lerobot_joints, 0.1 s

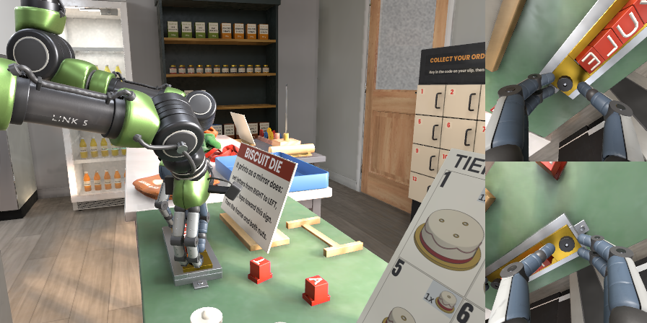R joints -30 -15 90 35 -49 121, 330 -24 47, 0 0 -100, -31 -95 0, 34, tips 0 -26 146, 12 26 147, -12 25 147. L joints -4 -14 90 31 -102 50, 297 149 47, -1 0 -100, -69 -73 1, 34, tips 0 26 145, 12 -25 146, -12 -25 147. Torso joints 803. Base. Camera 344 -605 328, 12 97 -21, 99 -12 -2
{"right_j1.pos": -29.6, "right_j2.pos": -15.0, "right_j3.pos": 90.4, "right_j4.pos": 35.0, "right_j5.pos": -49.3, "right_j6.pos": 120.7, "right_grip.pos": 27, "right_thumb_x.pos": 0.0, "right_thumb_y.pos": -25.9, "right_thumb_z.pos": 145.8, "right_index_x.pos": 11.5, "right_index_y.pos": 25.6, "right_index_z.pos": 146.9, "right_middle_x.pos": -11.5, "right_middle_y.pos": 24.9, "right_middle_z.pos": 146.9, "left_j1.pos": -4.1, "left_j2.pos": -14.1, "left_j3.pos": 89.6, "left_j4.pos": 30.8, "left_j5.pos": -101.9, "left_j6.pos": 50.0, "left_grip.pos": 27, "left_thumb_x.pos": 0.0, "left_thumb_y.pos": 25.9, "left_thumb_z.pos": 145.4, "left_index_x.pos": 11.5, "left_index_y.pos": -25.3, "left_index_z.pos": 146.2, "left_middle_x.pos": -11.5, "left_middle_y.pos": -24.9, "left_middle_z.pos": 146.8, "t1.pos": 803.4, "forward.pos": 0.0, "left.pos": 0.0, "turn_left.pos": 0.0}

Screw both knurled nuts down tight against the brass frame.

{"right_j1.pos": -30.8, "right_j2.pos": -17.4, "right_j3.pos": 96.9, "right_j4.pos": 31.4, "right_j5.pos": -51.3, "right_j6.pos": 124.7, "right_grip.pos": 43, "right_thumb_x.pos": 0.0, "right_thumb_y.pos": -38.9, "right_thumb_z.pos": 145.8, "right_index_x.pos": 11.5, "right_index_y.pos": 37.6, "right_index_z.pos": 146.9, "right_middle_x.pos": -11.5, "right_middle_y.pos": 37.9, "right_middle_z.pos": 146.9, "left_j1.pos": -4.2, "left_j2.pos": -15.8, "left_j3.pos": 94.7, "left_j4.pos": 31.9, "left_j5.pos": -103.7, "left_j6.pos": 52.9, "left_grip.pos": 44, "left_thumb_x.pos": 0.0, "left_thumb_y.pos": 38.9, "left_thumb_z.pos": 145.4, "left_index_x.pos": 11.5, "left_index_y.pos": -38.3, "left_index_z.pos": 146.2, "left_middle_x.pos": -11.5, "left_middle_y.pos": -37.9, "left_middle_z.pos": 146.8, "t1.pos": 803.5, "forward.pos": -0.1, "left.pos": 0.0, "turn_left.pos": 0.0}
